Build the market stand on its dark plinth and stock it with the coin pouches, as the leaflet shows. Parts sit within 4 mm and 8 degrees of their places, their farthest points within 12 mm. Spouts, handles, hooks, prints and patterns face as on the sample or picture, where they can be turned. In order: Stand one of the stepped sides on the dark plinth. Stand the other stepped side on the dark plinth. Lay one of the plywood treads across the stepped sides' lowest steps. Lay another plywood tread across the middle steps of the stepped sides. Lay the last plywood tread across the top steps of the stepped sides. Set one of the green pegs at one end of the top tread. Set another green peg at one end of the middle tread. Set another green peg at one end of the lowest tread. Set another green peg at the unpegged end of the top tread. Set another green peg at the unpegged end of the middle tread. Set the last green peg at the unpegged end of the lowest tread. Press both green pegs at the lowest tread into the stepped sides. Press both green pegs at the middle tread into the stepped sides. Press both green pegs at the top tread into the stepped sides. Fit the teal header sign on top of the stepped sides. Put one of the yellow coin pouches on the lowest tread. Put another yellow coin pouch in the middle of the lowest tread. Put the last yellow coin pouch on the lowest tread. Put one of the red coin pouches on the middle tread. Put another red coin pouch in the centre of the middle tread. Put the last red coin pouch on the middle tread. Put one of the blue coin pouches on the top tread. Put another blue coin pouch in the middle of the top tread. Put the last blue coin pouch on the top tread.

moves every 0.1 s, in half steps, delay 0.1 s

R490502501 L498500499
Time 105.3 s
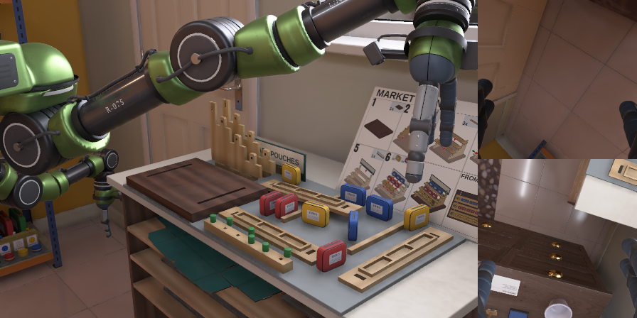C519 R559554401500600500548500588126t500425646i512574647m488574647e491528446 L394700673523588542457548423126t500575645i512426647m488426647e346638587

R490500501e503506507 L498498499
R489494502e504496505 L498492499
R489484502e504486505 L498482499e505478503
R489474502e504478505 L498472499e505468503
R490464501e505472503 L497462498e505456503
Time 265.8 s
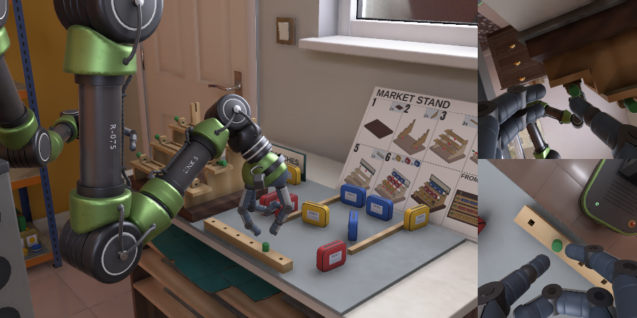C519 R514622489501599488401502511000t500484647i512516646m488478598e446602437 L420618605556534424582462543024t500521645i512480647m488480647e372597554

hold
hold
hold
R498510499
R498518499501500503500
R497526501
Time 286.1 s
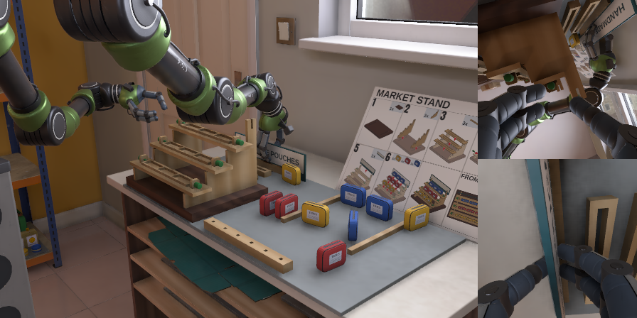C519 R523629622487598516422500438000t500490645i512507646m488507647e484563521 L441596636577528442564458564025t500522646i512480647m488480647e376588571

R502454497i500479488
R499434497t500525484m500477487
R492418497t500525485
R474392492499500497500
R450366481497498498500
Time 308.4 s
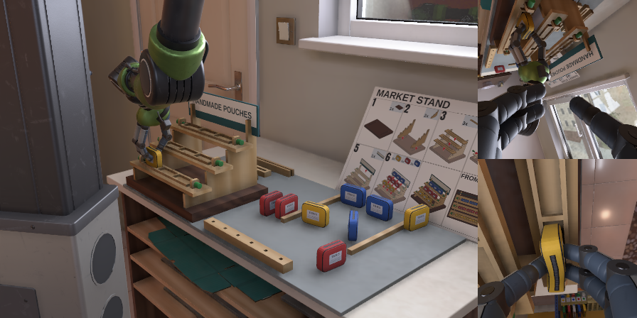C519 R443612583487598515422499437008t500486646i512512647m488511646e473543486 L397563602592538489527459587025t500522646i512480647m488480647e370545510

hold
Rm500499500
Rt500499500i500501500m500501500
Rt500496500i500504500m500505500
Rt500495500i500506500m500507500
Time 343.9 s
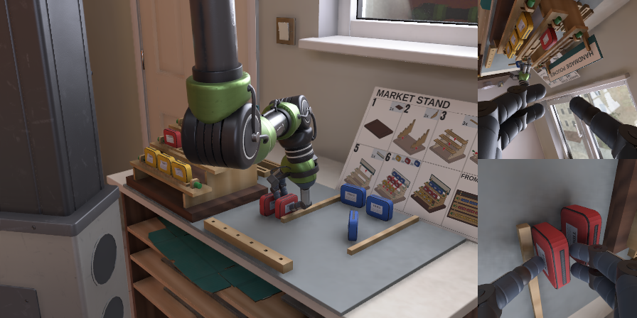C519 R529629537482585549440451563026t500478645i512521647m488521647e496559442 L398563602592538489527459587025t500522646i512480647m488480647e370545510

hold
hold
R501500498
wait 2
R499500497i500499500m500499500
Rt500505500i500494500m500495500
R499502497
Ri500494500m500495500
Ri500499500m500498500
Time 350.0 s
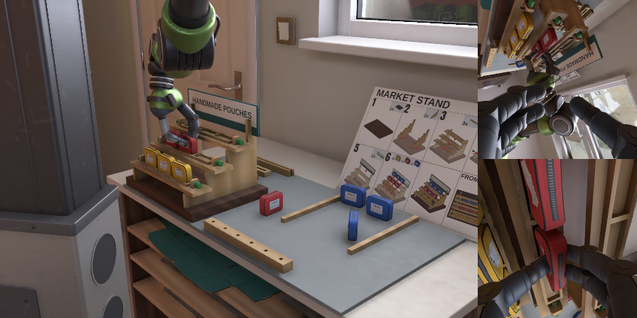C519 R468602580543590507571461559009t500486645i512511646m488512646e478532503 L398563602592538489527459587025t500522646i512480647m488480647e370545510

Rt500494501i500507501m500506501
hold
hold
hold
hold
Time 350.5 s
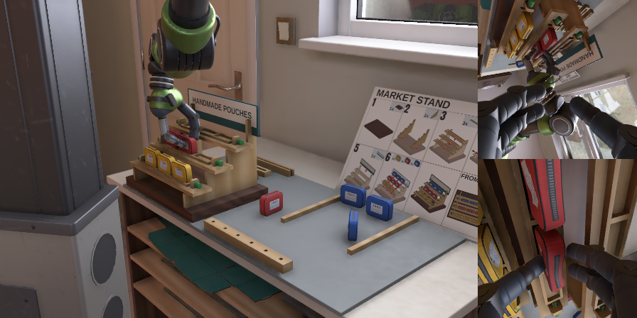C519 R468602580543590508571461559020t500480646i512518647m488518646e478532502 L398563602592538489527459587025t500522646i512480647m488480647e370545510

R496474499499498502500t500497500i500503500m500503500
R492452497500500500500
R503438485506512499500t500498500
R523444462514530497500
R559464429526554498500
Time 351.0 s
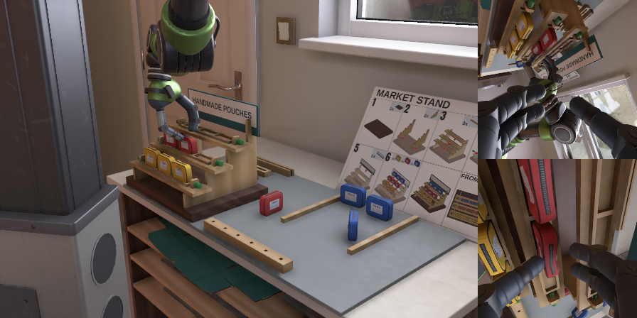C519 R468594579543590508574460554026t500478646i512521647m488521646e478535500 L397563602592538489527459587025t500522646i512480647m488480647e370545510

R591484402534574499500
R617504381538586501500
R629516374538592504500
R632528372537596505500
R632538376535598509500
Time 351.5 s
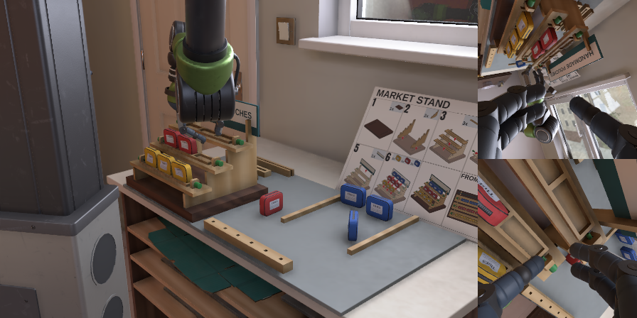C519 R488595558546589504589455497026t500478646i512521647m488521646e490553471 L398563602592538489527459587025t500522646i512480647m488480647e370545510

R632556386534600513500
R630572401532598516500
R619594435528588516500
R600606468521572516500
R571600494514548512500
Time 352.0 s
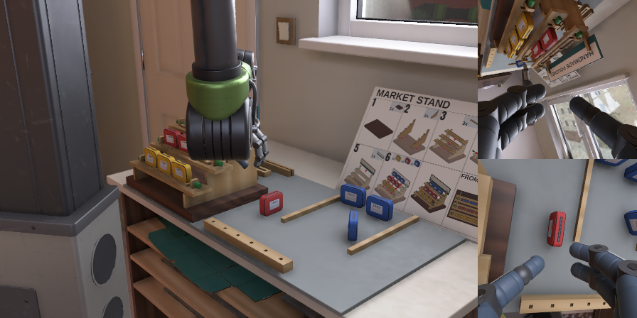C519 R512609541536593496572470437026t500478646i512521647m488521646e495559446 L398563602592538489527459587025t500522646i512480647m488480647e370545510

R543580507507528507500
R521548509
hold
hold
R499502497
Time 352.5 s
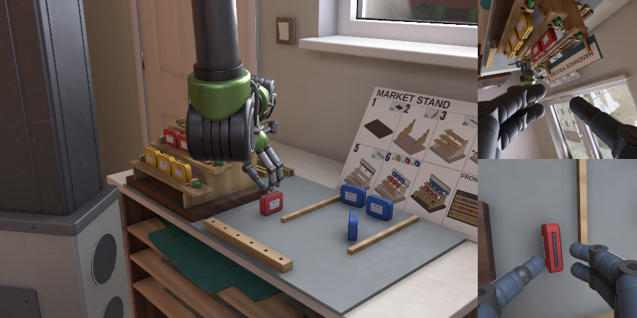C519 R517620542532594495564474428026t500478646i512521647m488521646e496559447 L398563602592538489527459587025t500522646i512480647m488480647e370545511

hold
hold
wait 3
R500500500
hold
hold
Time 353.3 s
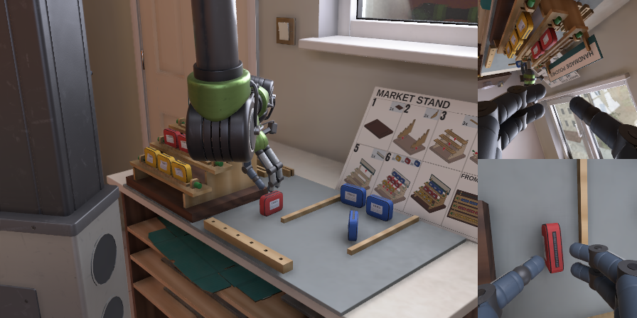C519 R517620542532594495564474428026t500478646i512521647m488521646e496559447 L398563602592538489527459587025t500522646i512480647m488480647e370545510

hold
R506516499502502501500
R510534499
R514550500
R514552500
R512540500502500501500
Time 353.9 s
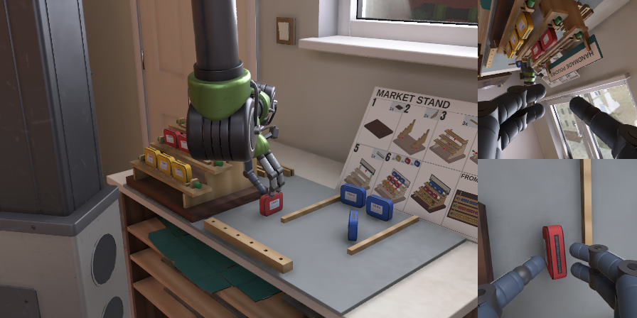C519 R518625543532595495564475427026t500478646i512521647m488521646e496558448 L398563602592538489527459587025t500522646i512480647m488480647e370545510

hold
hold
hold
hold
Rt500505500i500496500m500496500
R499500497i500495500m500495500
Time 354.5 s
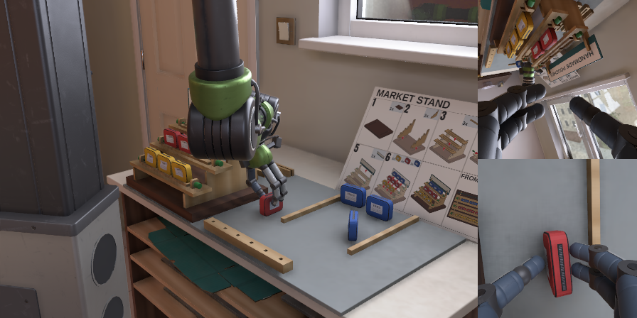C519 R519629543532595496564475427026t500478646i512521647m488521646e496558449 L398563602592538489527459587025t500522646i512480647m488480647e370545510

Rt500505500i500495500
Rt500504500i500495500m500495500
R501500498t500503499i500498499m500498499
Rt500505498i500496499m500497499
Rt500505498m500497499
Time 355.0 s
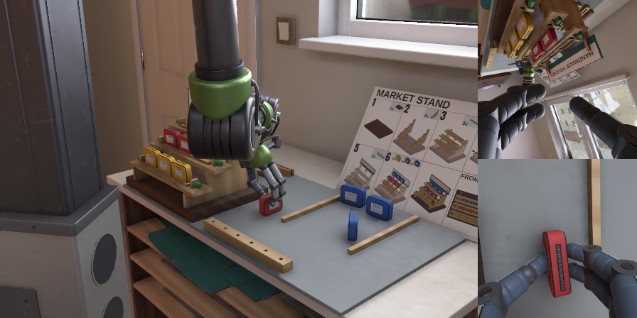C519 R519629543532595496564475427014t500484645i512515646m488515646e496558449 L398563602592538489527459587025t500522646i512480647m488480647e370545510

R501496498
R502476497
R499450494500494500500
R479420484501474503500
R454396475503452507500
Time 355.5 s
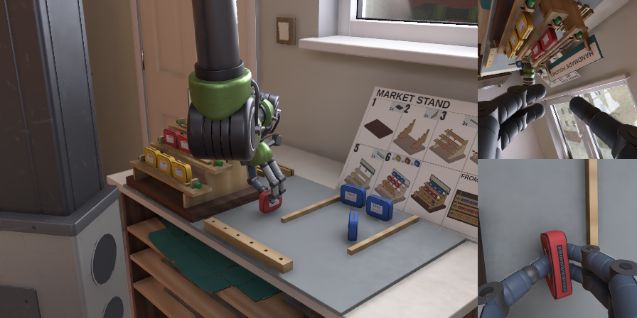C519 R519625543532595496565475428009t500487644i512513646m488513646e496559447 L398563602592538489527459587025t500522646i512480647m488480647e370545510

R424380474508422510500
R402372486512402510500
R389376506517386511500
R382388530521378509500i500498500
R384408563522376503500
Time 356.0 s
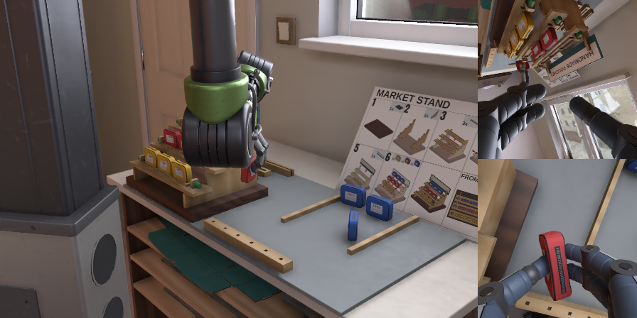C519 R503603541522596518595483473009t500487644i512513646m488513646e495559442 L398563602592538489527459587025t500522646i512480647m488480647e370545511

R391430589523378498500t500502500
R402462608519386493500
R419494609513400487500m500498500
R441522583508426488500t500502499
R463536550506452492500
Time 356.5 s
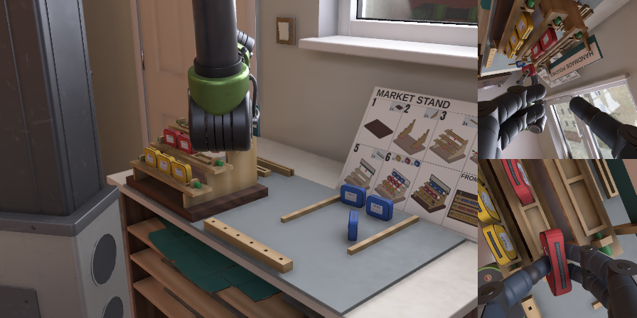C519 R483593560503592540587478544008t500488645i512512646m488513646e495556463 L398563602592538489527459587025t500522646i512480647m488480647e370545510

R482530520503474495500t500501500m500499500
R494518506
Rt500500501i500500499
Ri500501500m500500501
hold
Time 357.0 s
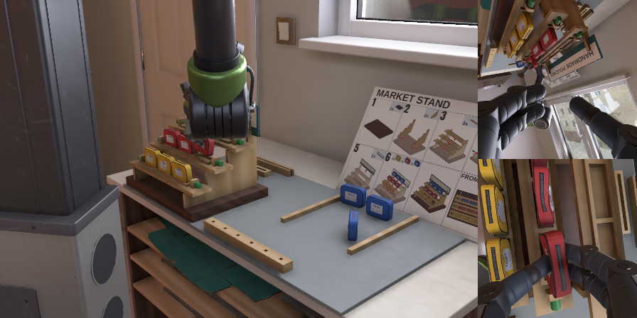C519 R480598565499591542578475557008t500488645i512512646m488513646e494555466 L398563602592538489527459587025t500522646i512480647m488480647e370545510

Ri500500501
Ri500499500m500499499
Rm500499499
R503502495501506496500
R503506492499510490500
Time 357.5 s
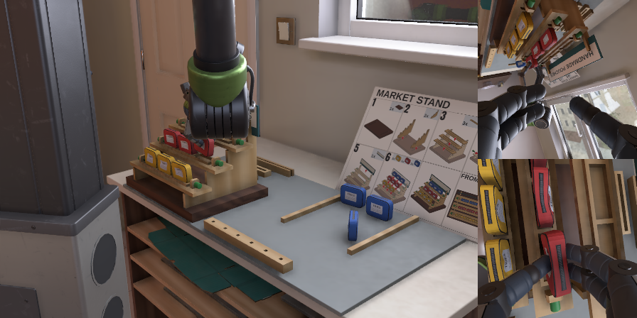C519 R480598565499591542578475557008t500487646i512513646m488513646e494555466 L398563602592538489527459587025t500522646i512480647m488480647e370545510

R503514492
R501518496496506492500
R496518502487502487500
R494514508479502481500
R494508508479500484500
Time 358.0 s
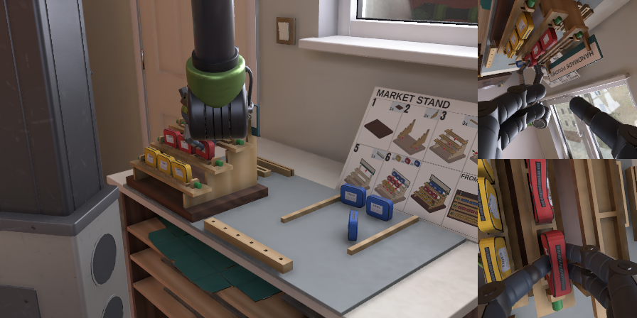C519 R480601564507592538579471555008t500487646i512513646m488513646e493554468 L398563602592538489527459587025t500522646i512480647m488480647e370545510

hold
hold
hold
hold
hold
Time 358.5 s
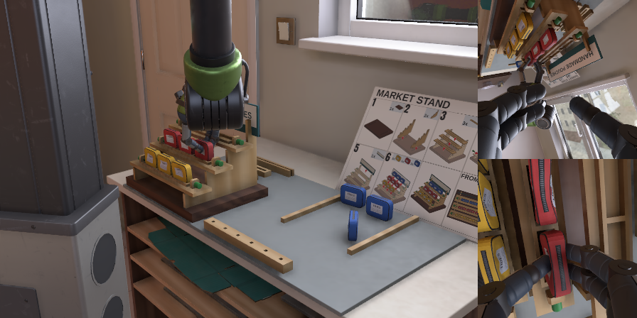C519 R479602566513594531577471557008t500487646i512513646m488513646e492553472 L398563602592538489527459587025t500522646i512480647m488480647e370545510

hold
hold
Rt500500499
Rt500497500i500502500m500502500
Rt500494500i500505500m500505500
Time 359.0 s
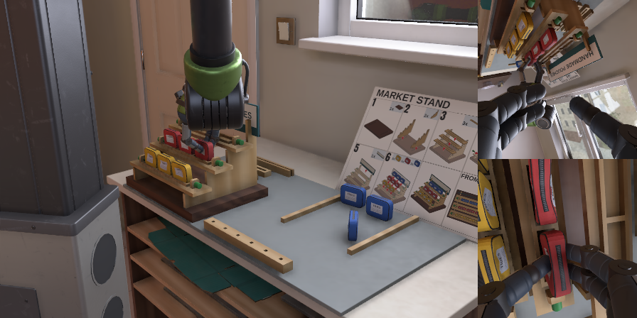C519 R479602566513594531577471557008t500487645i512513646m488513646e492553472 L398563602592538489527459587025t500522646i512480647m488480647e370545510

Rt500494500i500506500m500505500
hold
hold
Rm500501500
hold
hold
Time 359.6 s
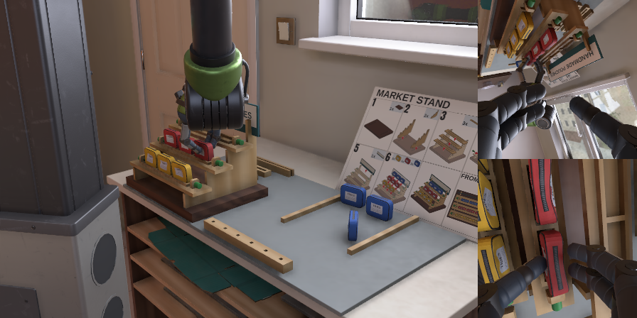C519 R479602566513594531577471557020t500481645i512519646m488518646e492553472 L398563602592538489527459587025t500522646i512480647m488480647e370545510

hold
hold
R503498495
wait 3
R501494496t500498500i500501500m500502500
R498472496t500497500i500502500m500503500
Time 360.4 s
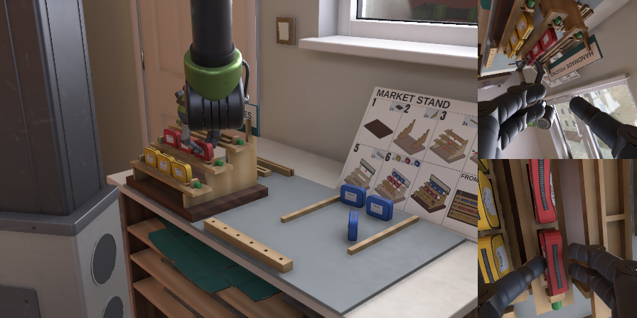C519 R479602565513594531577471557021t500480645i512519646m488518646e492553472 L398563602592538489527459587025t500522646i512480647m488480647e370545510

R497450491
R510446466512504496500
R536460438525508490500
R582490412535512487500
R623514404539510485500
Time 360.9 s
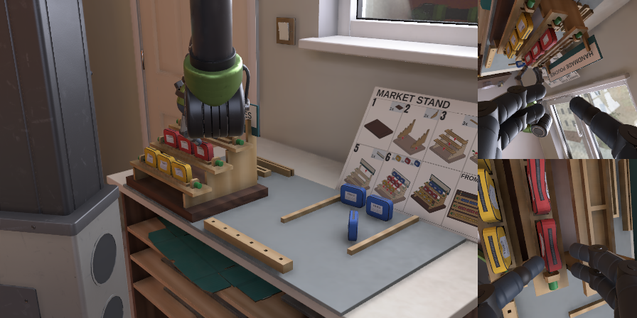C519 R483594559517590539577463551026t500478645i512521646m488521647e493556461 L397563602592538489527459587025t500522646i512480647m488480647e370545510

R656536416532506488500
R674548435523500491500
R682554460511496495500
R684558475501492498500
R685558488493488503500
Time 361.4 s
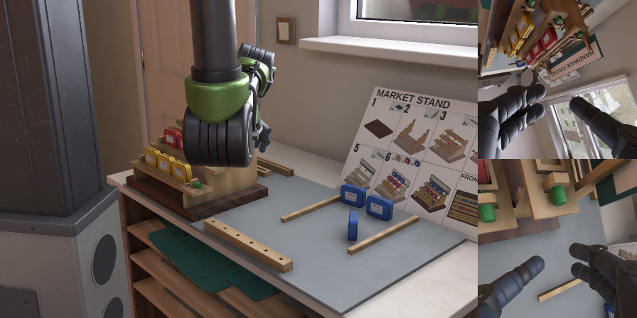C519 R516603547521583552576452545026t500478645i512521646m488521647e495559443 L398563602592538489527459587025t500522646i512480647m488480647e370545511

R688556495487484506500
R692552499480482508500
R692548502477480509500
R691544508473480511500
R680540511471478512500
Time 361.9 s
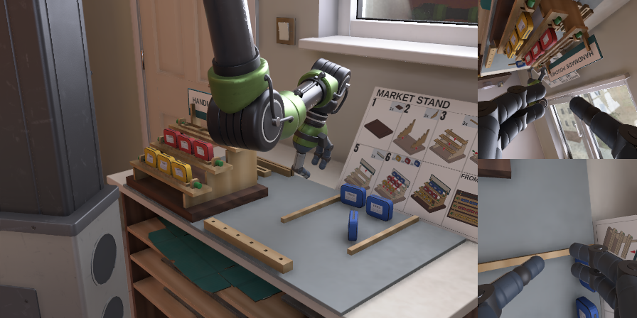C519 R553614547511589544571462559026t500478645i512521646m488521647e510555461 L398563602592538490527459587025t500522646i512480647m488480647e370545510

R644534511473482511500
R601528507480486508500
R555516503488492504500
hold
R507500497
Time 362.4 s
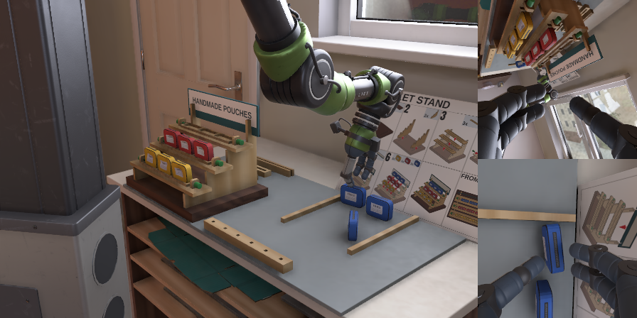C519 R573620548502594533567475569026t500478645i512521646m488521647e528543478 L398563602592538489527459587025t500522646i512480647m488480647e370545510

hold
hold
hold
hold
hold
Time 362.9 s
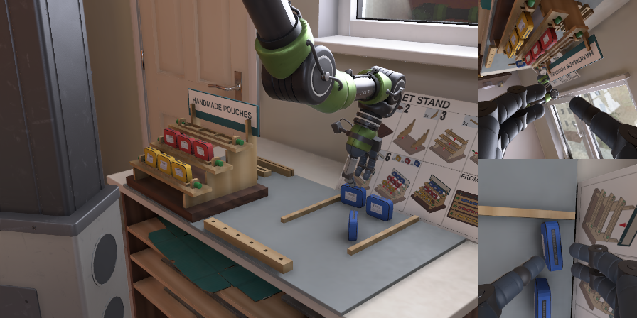C519 R573620548502595533567475570026t500478645i512521646m488521647e529543478 L398563602592538489527459587025t500522646i512480647m488480647e370545510

R498498499
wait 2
R492516504
R489536509
R488550511
R491554511
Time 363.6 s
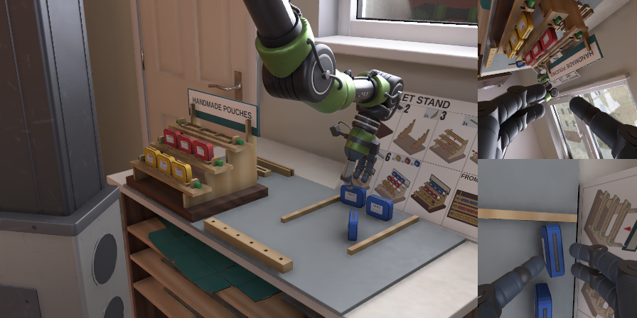C519 R572624550502595533567475570026t500478645i512521646m488521647e529542480 L398563602592538489527459587025t500522646i512480647m488480647e370545510

R494538508501500498500
hold
R498508499
R499500497
hold
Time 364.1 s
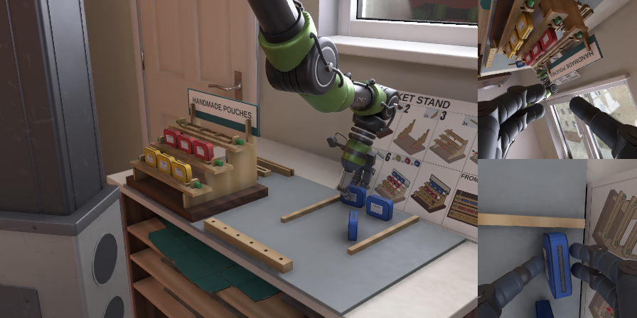C519 R571629551503594533567474570026t500478645i512521646m488521647e530540482 L398563602592538489527459587025t500522646i512480647m488480647e370545510

hold
Rt500504500i500496500m500496500
R499500497i500495500m500495500
Rt500504500
Rt500504500i500495500m500495500
Rt500501500i500499500m500499500
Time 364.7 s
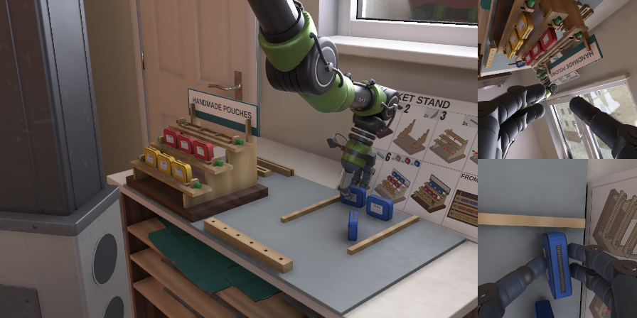C519 R571630551503594533567474569017t500482645i512516647m488516647e530540482 L398563602592538489527459587025t500522646i512480647m488480647e370545510

Rt500504499i500497499m500497499
Rt500504499i500497499m500497499
R498496499
R498478499
R494456498t500503499i500498499m500498499
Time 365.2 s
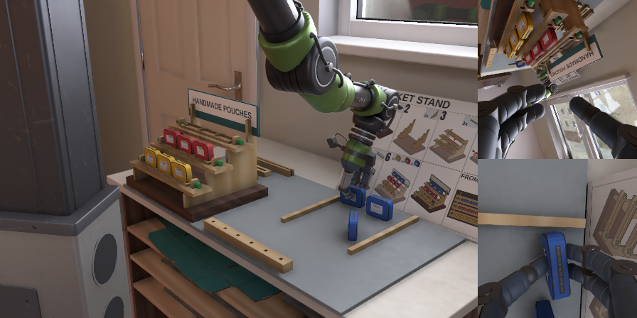C519 R571629551503594533567474569011t500485645i512514646m488514646e530540482 L398563602592538489527459587025t500522646i512480647m488480647e370545510

R471434493508502498500
R444424487518504498500i500498500m500498500
R409416481528506497500
R377410479534506499500
R356408479539508499500
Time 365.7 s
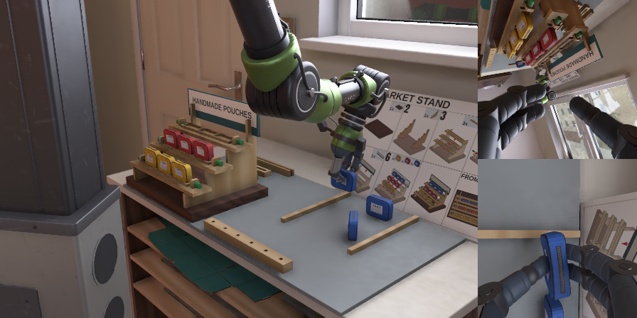C519 R560615550505590544568465564009t500486644i512512646m488513646e517551468 L398563602592538489527459587025t500522646i512480647m488480647e370545510

R346408483540510500500i500498499m500498499
R344412490539510502500
R342414499537510503500t500502500
R341418513533508505500
R342420525527506506500i500499500m500499500
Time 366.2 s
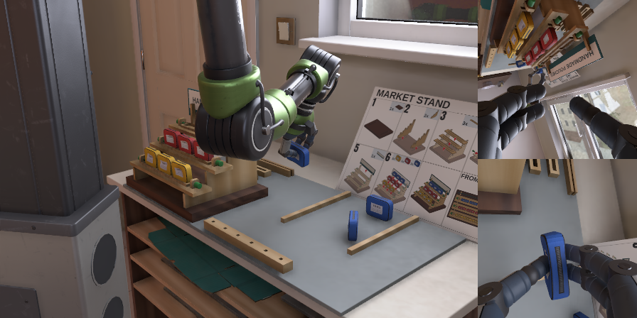C519 R533599549509578562572452550008t500487644i512512645m488512645e501558450 L398563602592538489527459587025t500522646i512480647m488480647e370545510

R345424542522506507500
R350428557513504509500t500502499
R357434576504502508500i500498500
R364440595496500509500i500499500
R371450609488500507500t500501500
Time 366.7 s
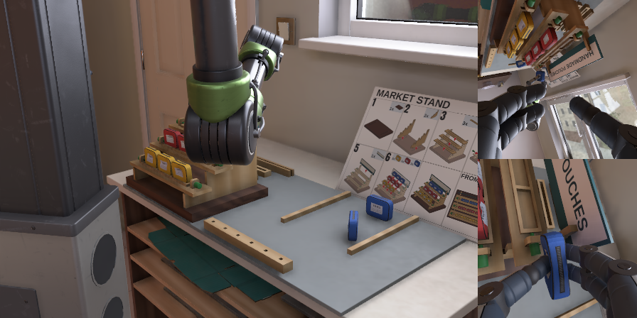C519 R501584562508572569576450542007t500487644i512512646m488512646e496558448 L398563602592538489527459587025t500522646i512480647m488480647e370545511

R376458622481498507500
R384468632475498505500
R391478639471498505500t500501500
R401496639469498504500t500500501
R412516634469496504500i500500501m500500501
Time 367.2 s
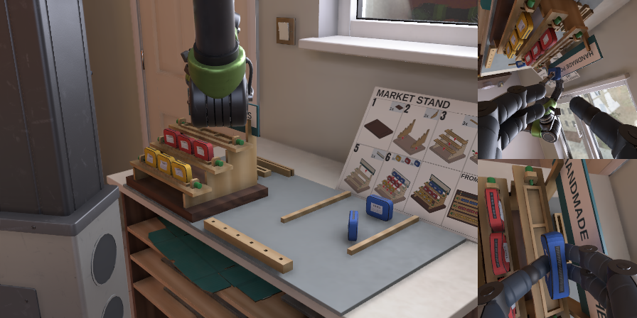C519 R478579588506582556577460550008t500487645i512512646m488512646e492549481 L398563602592538489527459587025t500522646i512480647m488480647e370545510

R433534609474496502500
R457548572483498503500t500501499i500499500
R479546536m500498499
R494532513496500502500m500498499
Rt500501500m500498500
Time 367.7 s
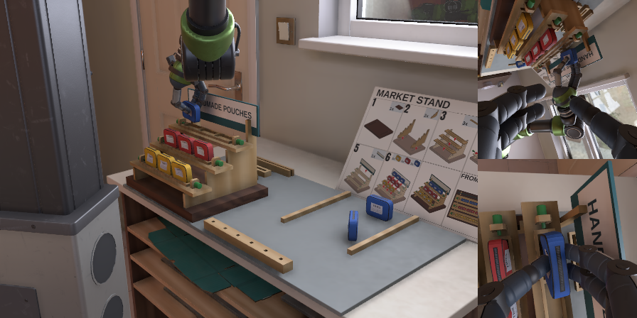C519 R469587603504589546577468555008t500486645i512512647m488512646e488536500 L397563602592538489527459587025t500522646i512480647m488480647e370545510

hold
R502502497
hold
hold
hold
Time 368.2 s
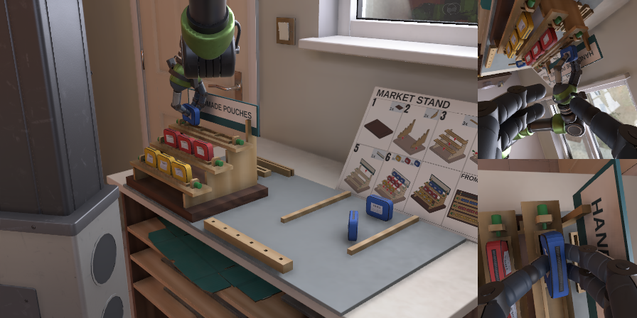C519 R469588603504589546577468556008t500486646i512512647m488511647e488535501 L397563602592538489527459587025t500522646i512480647m488480647e370545510

hold
R504496493
hold
R505498496
hold
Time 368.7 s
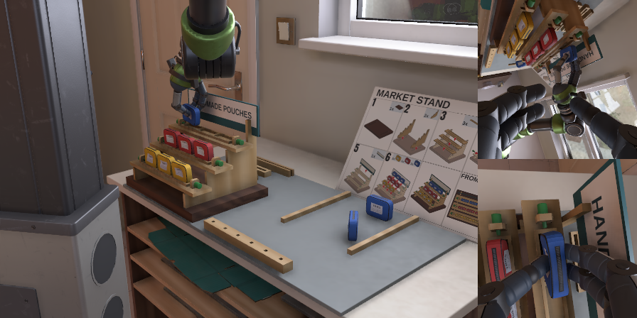C519 R469588603504589546577468556008t500486646i512512647m488511647e489535500 L398563602592538489527459587025t500522646i512480647m488480647e370545510

hold
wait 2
R503500495498500503500
R505502496495500504500
R505510496495500504500
R504516498494500501500
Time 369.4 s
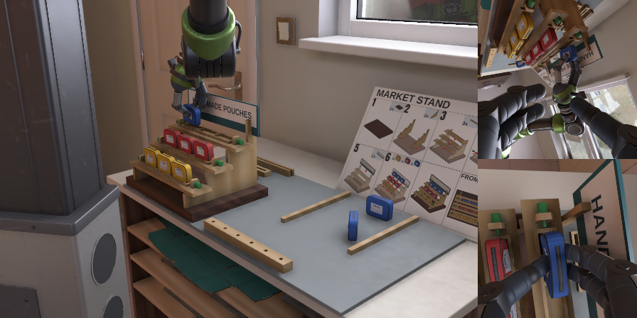C519 R470588603503590544577470556008t500486646i512512647m488511647e489535501 L398563602592538489527459587025t500522646i512480647m488480647e370545510

R499518504487500491500
R496514509478500483500
R494506508479500484500
hold
hold
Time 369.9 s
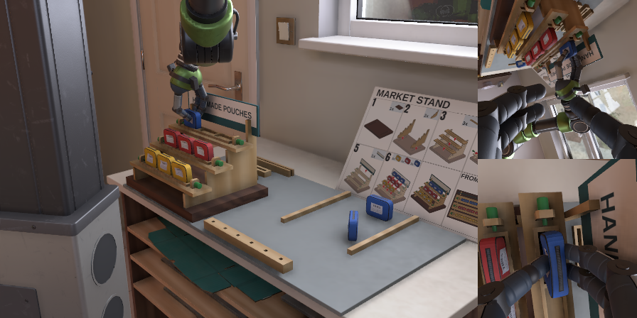C519 R469592604508593536576471559008t500486646i512512647m488511647e487528508 L398563602592538489527459587025t500522646i512480647m488480647e370545510

hold
hold
hold
hold
Rt500501500m500500499
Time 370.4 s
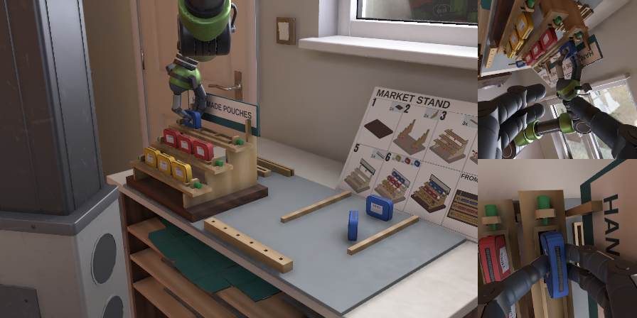C519 R469592604509594534575471559008t500486646i512512647m488511647e487526510 L398563602592538489527459587025t500522646i512480647m488480647e370545510

Rt500498500i500503500m500503500
Rt500495500i500506500m500506500
Rt500494500i500507500m500507500
Ri500505500m500505500
hold
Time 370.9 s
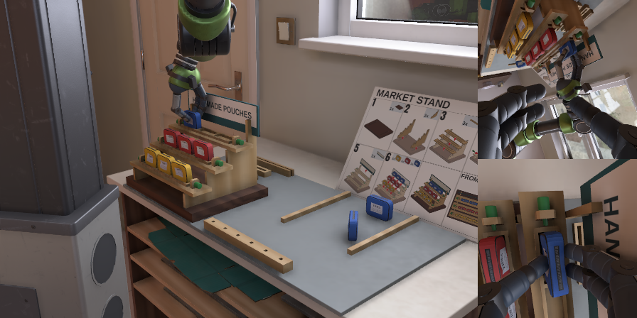C519 R469592604509594534575471559016t500482646i512516646m488516647e487526510 L397563602592538489527459587025t500522646i512480647m488480647e370545510

hold
hold
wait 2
R498472496500498500500t500498500i500503500m500503500
R498448492500500500500
R509436472501506498500i500502500
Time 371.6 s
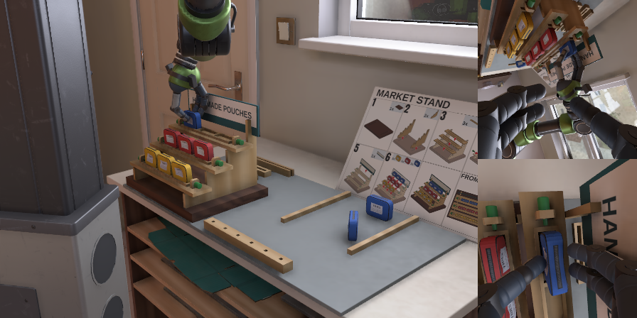C519 R469589604509594534575471560024t500479646i512520647m488520647e486526509 L398563602592538489527459587025t500522646i512480647m488480647e370545510

R526444443499514497500
R554468404501524496500
R578490371502532494500
R595512352502536494500
R604526346501538496500
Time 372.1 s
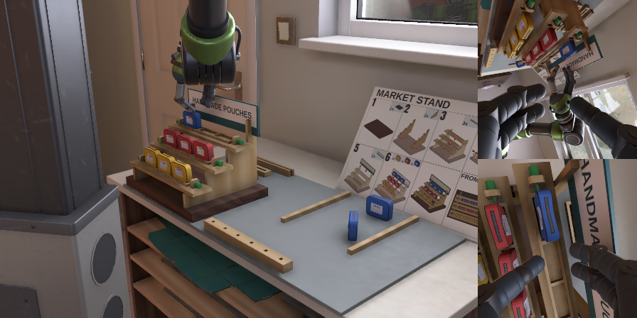C519 R479583587517593533582468547026t500478646i512521647m488521647e490542492 L397563602592538489527459587025t500522646i512480647m488480647e370545510

R608536346498538496500
R611542350498538496500
R611544353497536498500
R613546357496536499500
R617548359496536499500
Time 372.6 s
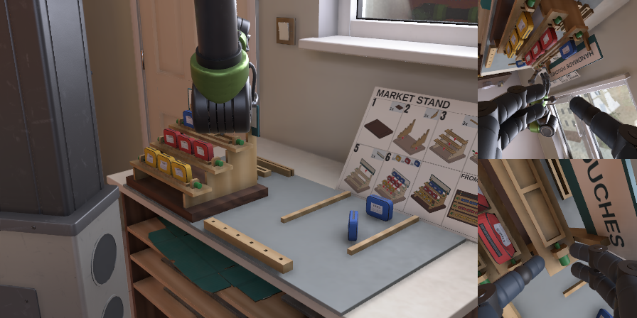C519 R500591558525593526591468526026t500478646i512521647m488521647e496555464 L398563602592538489527459587025t500522646i512480647m488480647e370545510

R619550363494536501500
R623550368493536500500
R627552373492536502500
R632554379491536503500
R636554384491536503500
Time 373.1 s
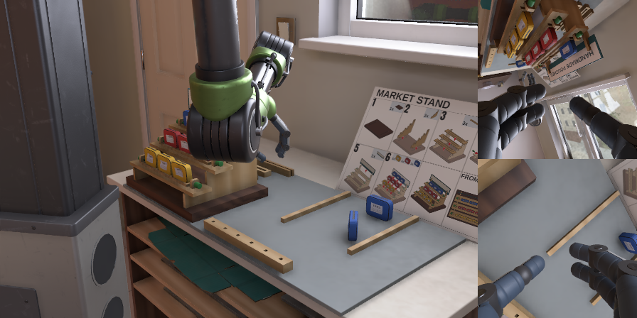C519 R524601532529594515595470505026t500478646i512521647m488521647e496559445 L398563602592538489527459587025t500522646i512480647m488480647e370545510

R643556393488536504500
R647558400487536506500
R649562416484534506500
R642562430484532506500
R612558454488526504500
